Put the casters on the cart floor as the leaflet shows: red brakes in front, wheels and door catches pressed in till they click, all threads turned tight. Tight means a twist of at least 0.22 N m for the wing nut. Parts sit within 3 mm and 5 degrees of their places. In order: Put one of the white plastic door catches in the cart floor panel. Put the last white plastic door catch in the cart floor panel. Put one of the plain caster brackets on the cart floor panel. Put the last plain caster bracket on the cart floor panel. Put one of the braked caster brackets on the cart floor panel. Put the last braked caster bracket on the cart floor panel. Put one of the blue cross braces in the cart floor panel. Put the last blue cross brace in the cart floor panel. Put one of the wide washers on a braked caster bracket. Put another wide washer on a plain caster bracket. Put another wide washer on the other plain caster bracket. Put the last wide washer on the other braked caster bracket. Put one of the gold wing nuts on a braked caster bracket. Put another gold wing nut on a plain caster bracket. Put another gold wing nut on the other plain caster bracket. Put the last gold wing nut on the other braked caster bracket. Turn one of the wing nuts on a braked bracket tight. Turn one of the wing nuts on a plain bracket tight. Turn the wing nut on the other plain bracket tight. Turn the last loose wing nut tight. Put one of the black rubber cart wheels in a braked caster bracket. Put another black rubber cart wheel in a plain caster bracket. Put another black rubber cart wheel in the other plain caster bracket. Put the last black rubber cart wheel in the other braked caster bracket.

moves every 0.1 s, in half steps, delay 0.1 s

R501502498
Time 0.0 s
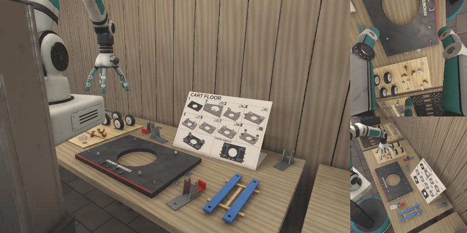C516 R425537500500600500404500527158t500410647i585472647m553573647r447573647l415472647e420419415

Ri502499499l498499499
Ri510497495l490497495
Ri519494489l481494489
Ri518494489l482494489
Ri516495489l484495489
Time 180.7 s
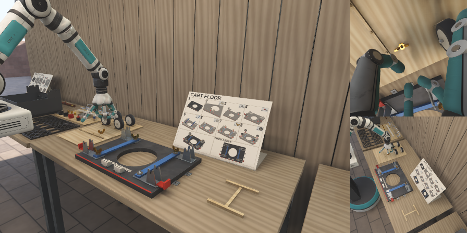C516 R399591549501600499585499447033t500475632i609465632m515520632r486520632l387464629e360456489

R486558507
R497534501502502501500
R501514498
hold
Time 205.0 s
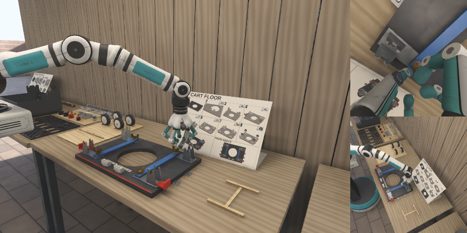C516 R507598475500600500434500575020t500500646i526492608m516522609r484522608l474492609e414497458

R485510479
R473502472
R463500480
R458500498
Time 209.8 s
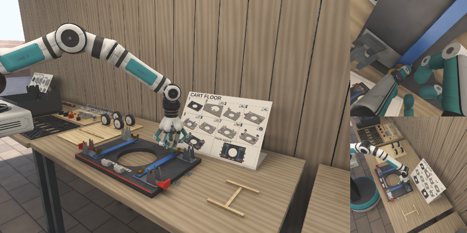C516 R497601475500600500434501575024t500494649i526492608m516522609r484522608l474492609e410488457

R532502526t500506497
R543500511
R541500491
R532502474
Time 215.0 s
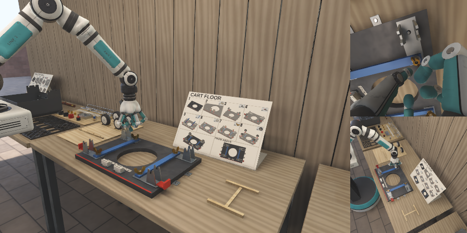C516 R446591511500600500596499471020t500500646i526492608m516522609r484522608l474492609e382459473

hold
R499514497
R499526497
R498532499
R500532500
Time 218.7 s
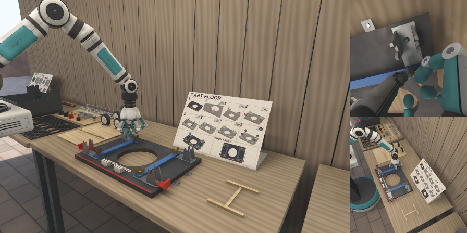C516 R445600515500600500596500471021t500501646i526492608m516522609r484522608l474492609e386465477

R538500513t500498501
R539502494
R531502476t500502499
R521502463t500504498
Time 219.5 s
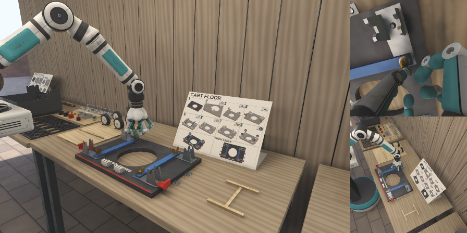C516 R454600511500600500596500471020t500500646i526492608m516522609r484522608l474492609e389467475

R458504509
R465504527t500495503
R483504536t500494503
R501504539t500494504
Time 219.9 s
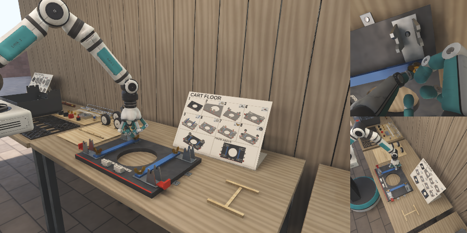C516 R446600512500600500596500471023t500505644i526492608m516522609r484522608l474492609e386464476

R521502532t500495503
R536500519t500497502
R539502499
R535502482
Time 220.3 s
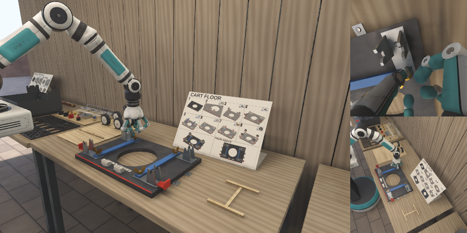C516 R449601519500600499596500471022t500496649i526492608m516522609r484522608l474492609e388468479

R524502467
R508502460t500503498
R485502457t500504498
R469502466t500504498
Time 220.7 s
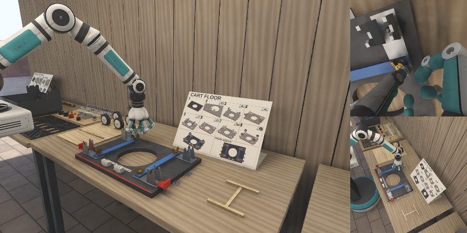C516 R455601514500600500596500471023t500496649i526492608m516522609r484522608l474492609e390469476

R458502481t500504497
R453504498t500501499
R465504522
R479504535t500496503
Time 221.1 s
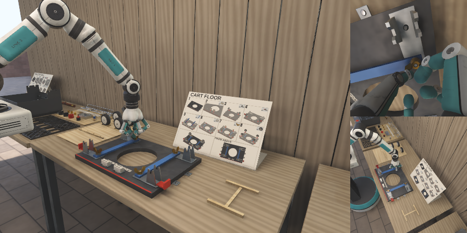C516 R448601510500600500596500471023t500505643i526492608m516522609r484522608l474492609e387464474

R493504532t500495503
R504502528t500495503
R512502522t500495503
R515500515
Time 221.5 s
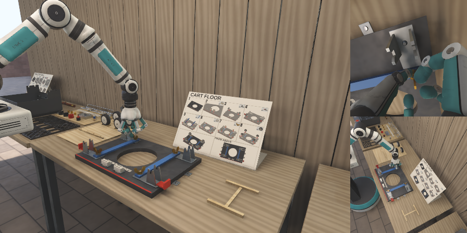C516 R446601516500600499596500471021t500501646i526492608m516522609r484522608l474492609e386466478

R520500508
R524500504
R526500500t500503498
R527500498t500506497
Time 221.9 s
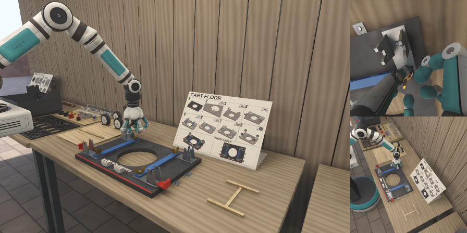C516 R449601518499600499596500471025t500493650i526492608m516522609r484522608l474492609e388468479

R529500499t500507497
R529500499t500510495
R524502499t500514494
Rt500517492
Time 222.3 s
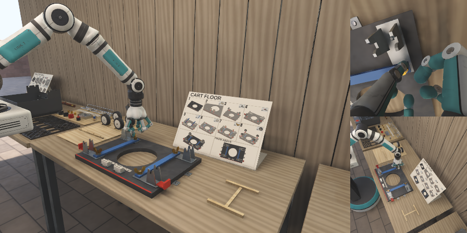C516 R452600517499600499596501472031t500484654i526492608m516522609r484522608l474492609e389469478

Rt500522490
Rt500523489
R513504499t500525488
Rt500527487
R513504499t500528486
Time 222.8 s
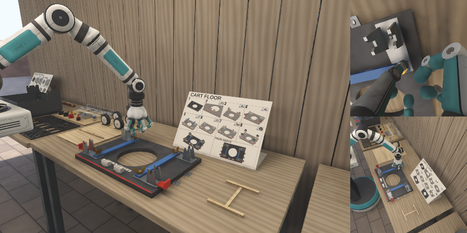C516 R453600517498600499596502472031t500483653i526492608m516522609r484522608l474492609e390469478

R504502502t500530484
R495500502t500530483
R490496503t500529482
R488490502t500528482
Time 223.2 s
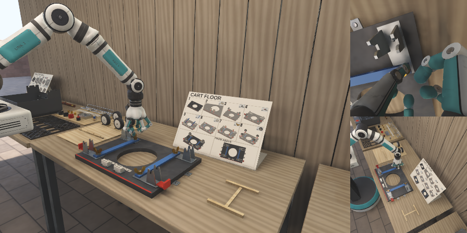C516 R451600518499600500596501471025t500492651i526492608m516522609r484522608l474492609e389469478

R493478501t500527481
R498468499t500523482
R499460491
R484464476t500491507
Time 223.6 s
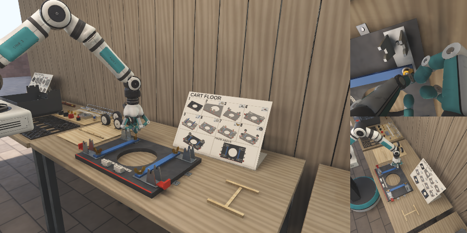C516 R449597518500600500596500471032t500518634i526492608m516522609r484522608l474492609e386465478

R461472443t500483513
R439480410t500483513
R427490394t500488508
R422496388
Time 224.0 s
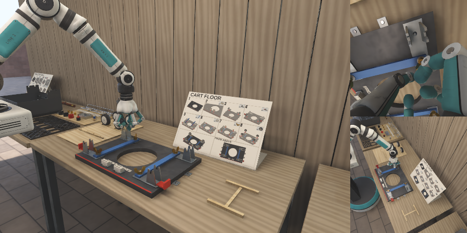C516 R441590507500600500596500471025t500507642i526492608m516522609r484522608l474492609e379456470

R422500388
R422500388
R427502392
R434504404
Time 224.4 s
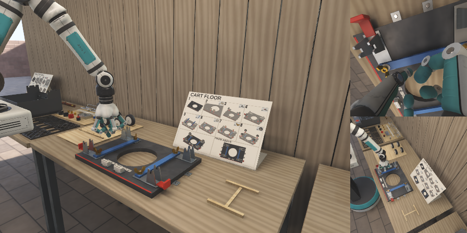C516 R424589482501600500596500471020t500500646i526492608m516522609r484522608l474492609e367446458

R454510434
R476514464
R491512485
hold
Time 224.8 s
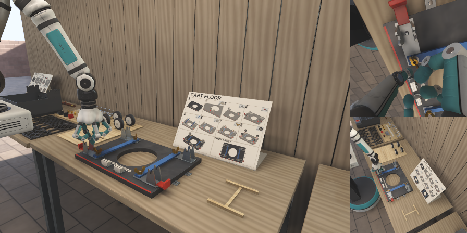C516 R413591467500600500596500471020t500500646i526492608m516522609r484522608l474492609e361442451

hold
hold
hold
hold
R502504501
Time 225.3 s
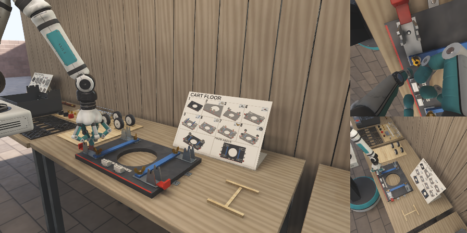C516 R413591467500600500596500471020t500500646i526492608m516522609r484522608l474492609e362442451

hold
hold
hold
R498514499
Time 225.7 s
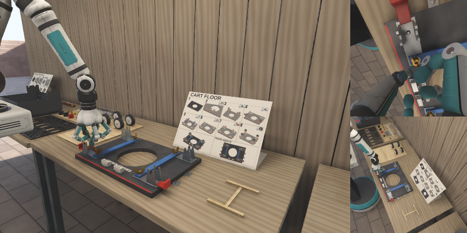C516 R413592467500600500596500471020t500500646i526492608m516522609r484522608l474492609e362443452

R498526499
R500532500
R500532500
R498526504
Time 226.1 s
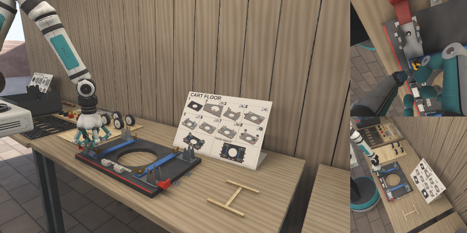C516 R413597467500600500596500471020t500500646i526492608m516522609r484522608l474492609e366444453

R496518509
R499510523
R506504537
R521502534
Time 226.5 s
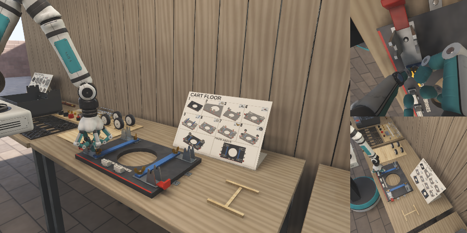C516 R413600471500600500596500471021t500501646i526492608m516522609r484522608l474492609e370446455

R531502524
R538502503
R537502483
R524502467
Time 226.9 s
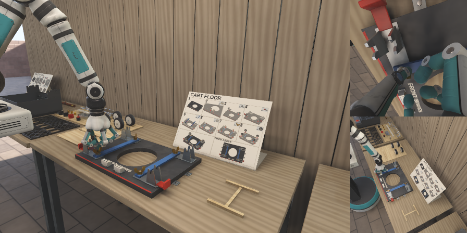C516 R420600474500600500596500471022t500497648i526492608m516522609r484522608l474492609e373448458

R510502461t500504498
R488502461t500504497
R470502468t500504497
R459502483
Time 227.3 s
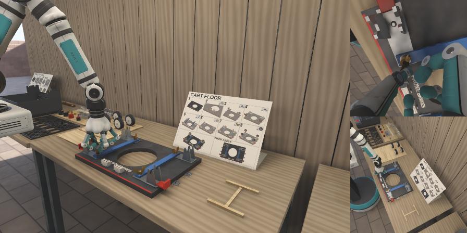C516 R421600467500600500596500471022t500502645i526492608m516522609r484522608l474492609e374448454

R456504502t500499501
R463504522t500496503
R475504535
R497504540t500493505
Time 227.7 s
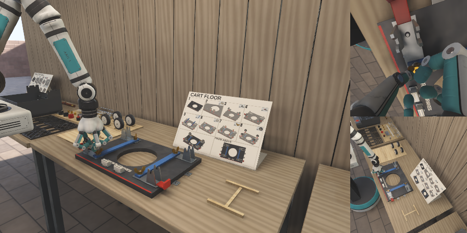C516 R413600468500600500596500471024t500505643i526492608m516522609r484522608l474492609e370446454

R517504537t500494504
R533502524t500495503
R540502508
R538502487
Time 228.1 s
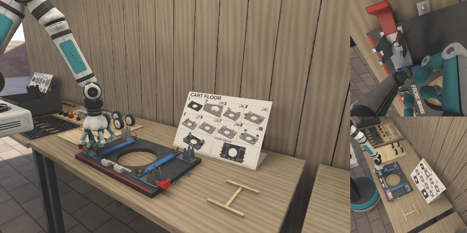C516 R417600475500600499596500471023t500496649i526492608m516522609r484522608l474492609e371448458

R529502471t500502498
R513502462t500504498
R493502458t500506497
R473502465
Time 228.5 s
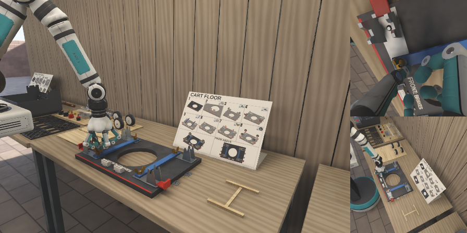C516 R422600469500600500596500471023t500496648i526492608m516522609r484522608l474492609e374449455

R462504478t500504498
R456504497
R459504516
R472504532
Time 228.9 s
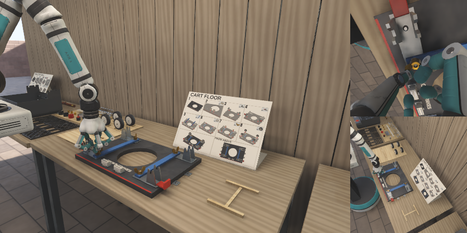C516 R415600466500600500596500471023t500505644i526492608m516522609r484522608l474492609e371447453

R490504539t500496502
R513502538t500495502
R529502529t500495502
R539502511
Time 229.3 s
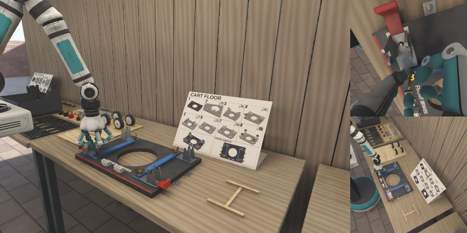C516 R414600474500600499596500471021t500499647i526492608m516522609r484522608l474492609e370447457

R541502495
R531502476t500501500
R520504463t500501500
R500502459t500502499
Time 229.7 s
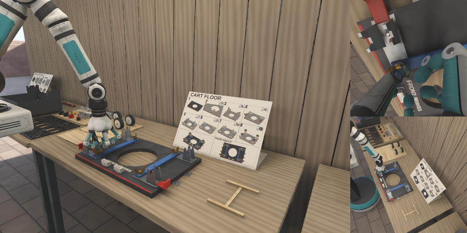C516 R422600472500600500596500471024t500495649i526492608m516522609r484522608l474492609e374449457

R479502461t500504498
R463502474t500505497
R454504490t500504498
R459506511
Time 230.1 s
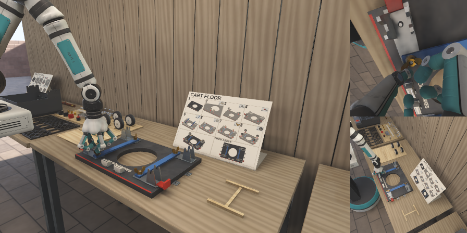C516 R418600465500600500596500471022t500503644i526492608m516522609r484522608l474492609e373448453

R467506528
R485504537
R505502541t500495503
R524502531t500495503
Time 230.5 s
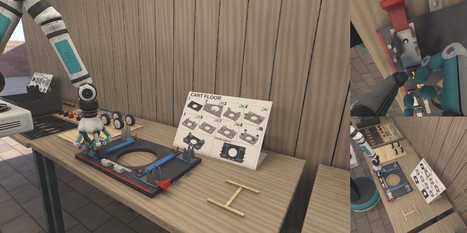C516 R413601471500600500596500471022t500503645i526492608m516522609r484522608l474492609e370447456

R536502519t500496502
R539502499
R538502481t500501500
R523502466t500503499
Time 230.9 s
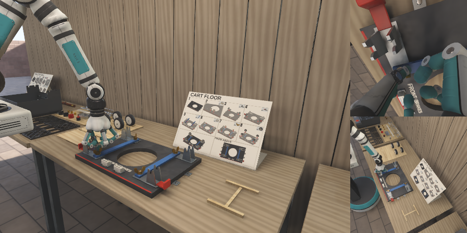C516 R420601474500600500596500471023t500495649i526492608m516522609r484522608l474492609e373449458

R506502459t500505498
R482504460
R467502469
R459502485t500501499
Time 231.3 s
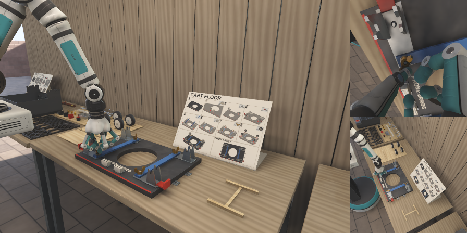C516 R420601467500600500596500471021t500501647i526492608m516522609r484522608l474492609e374449454

R457504504t500500499
R466504525t500499500
R479504535t500495502
R495504533
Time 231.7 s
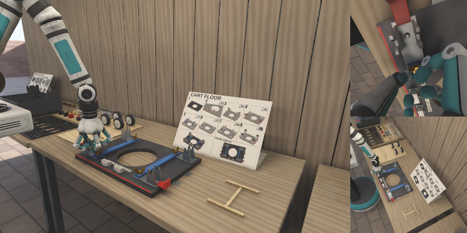C516 R413601469500600500596500471023t500505643i526492608m516522609r484522608l474492609e371447454

R506502526t500495503
R513502521
R517502516t500499501
R523502507t500500501
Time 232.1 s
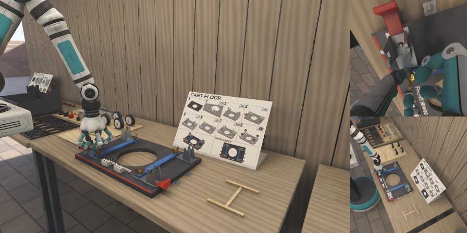C516 R414601473500600499596500471021t500498647i526492608m516522609r484522608l474492609e371448457

R525500502t500501500
R526500500t500504498
R529502499t500505498
R531502498t500508497
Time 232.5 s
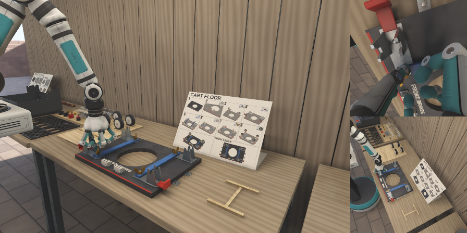C516 R417600474499600499596501471027t500490651i526492608m516522609r484522608l474492609e373448457

R532502496t500509496
R525502497t500516493
Rt500520491
hold
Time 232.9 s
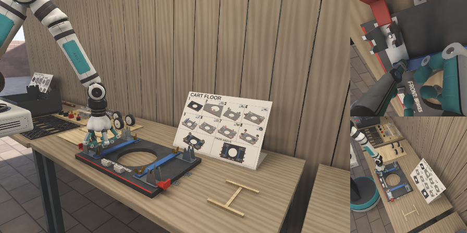C516 R420600473498600500596501472033t500481654i526492608m516522609r484522608l474492609e374449457

Rt500524489
Rt500525488
Rt500527486
Rt500529484
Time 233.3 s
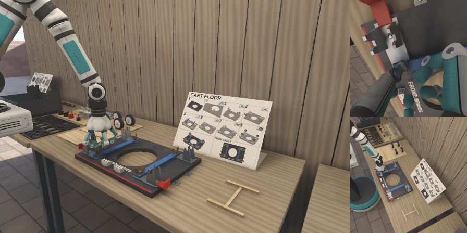C516 R420600473498600500596502471031t500483654i526492608m516522609r484522608l474492609e374449457

R518502499t500531483
R520502498t500532481
R522500498t500534479
Rt500535478
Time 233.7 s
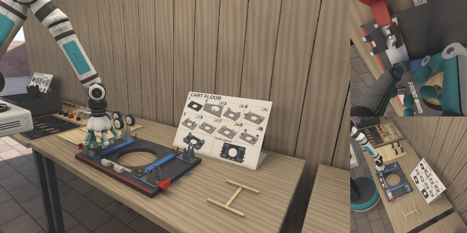C516 R420600473498600500596502471030t500485653i526492608m516522609r484522608l474492609e375449457

R520500498t500536476
Rt500537475
Rt500538474
R512498498t500538473
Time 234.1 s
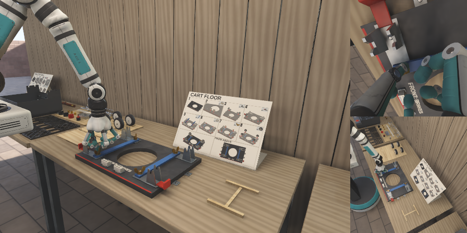C516 R420601473498600500596502471028t500488652i526492608m516522609r484522608l474492609e375449457

R500496500t500538473
R495492502t500536473
R495486502
R499476502t500529475
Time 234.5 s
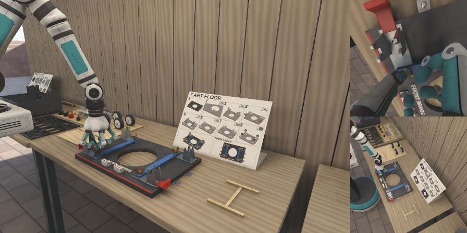C516 R416600474499600500596501471021t500501646i526492608m516522609r484522608l474492609e373449457

R506466502t500525478
R513456505501498498500
R514454514500494500500t500485514
R536458543500484500500t500477520
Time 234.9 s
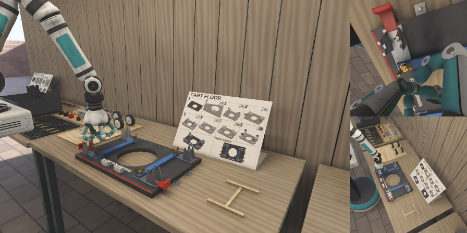C516 R417592475500600500596500472038t500527624i526492608m516522609r484522608l474492609e367445456

R556470568500474500500t500478518
R555486566500476500500t500487509
R539496546500486500500t500494504
R519500523500494500500t500497502
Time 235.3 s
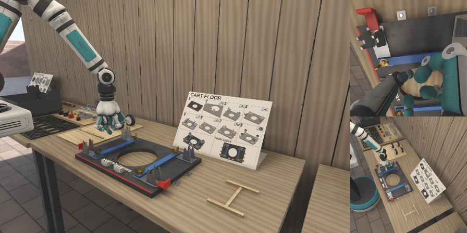C516 R428587488500600500599500488022t500502645i526492608m516522609r484522608l474492609e368446459

hold
hold
hold
hold
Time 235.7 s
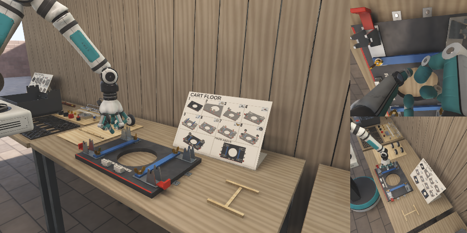C516 R429586490500600500599500489020t500501646i526492608m516522609r484522608l474492609e369447461

R500502500t500495503i502500505m500501504r499501504l498500504
Rt500473509i516495524m506508521r494508521l484495524
Rt500441509i549484535m520527537r480527537l453485536
Rt500429501i572476522m530540533r471540533l424475520
Rt500441493i568478500m531542517r469542517l435479503
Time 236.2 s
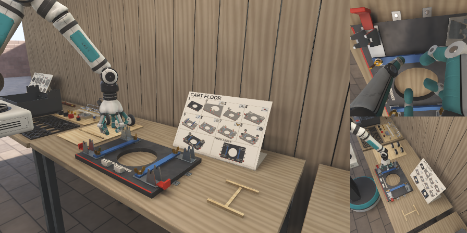C516 R429586490500600500599500489071t500461657i553483640m527537638r473537638l448483641e369447461

Rt500462490i542486488l460487489
Ri518494490m510514498r490514498l484495490
Ri507498495m503505499r497505499l491497493
Ri504499496l493498494
